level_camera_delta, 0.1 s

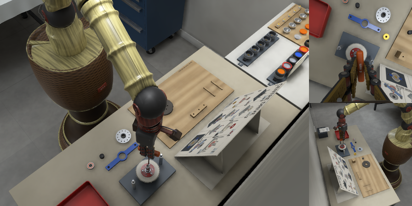R -7 830 376, -1 100 0, 34 1 94, 15. Base. Camera 1039, 1 83 56, 100 -1 0

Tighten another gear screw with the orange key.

R501500501500441500485
